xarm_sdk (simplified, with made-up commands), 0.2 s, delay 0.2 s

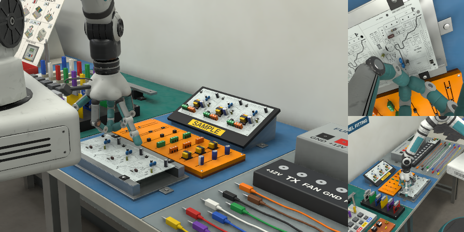R 419 368 44, 4 2 -100, 91 42 4, 0, tips 0 -6 132, 112 -36 129, 7 6 133, -6 6 134, -110 -36 132. Base. Camera -56 -691 488, 50 80 -33, 85 -52 1
arm.set_servo_cartesian([418.5, 368.1, 43.6, 177.5, 0.0, 115.0])
arm.set_gripper_position(1)
arm.move_thumb(0.0, -6.2, 131.9)
arm.move_index(111.8, -36.1, 129.1)
arm.move_middle(6.8, 6.2, 133.1)
arm.move_ring(-6.3, 6.4, 133.6)
arm.move_little(-109.5, -35.6, 132.3)
base.move(0.0, 0.0, 0.0)

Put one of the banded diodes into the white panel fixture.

arm.set_servo_cartesian([388.9, 310.4, 40.7, 176.6, -0.2, 105.7])
arm.set_gripper_position(0)
arm.move_thumb(0.0, -3.7, 130.4)
arm.move_index(112.0, -36.1, 128.9)
arm.move_middle(4.4, 4.2, 131.1)
arm.move_ring(-2.6, 3.7, 130.5)
arm.move_little(-110.1, -35.0, 132.5)
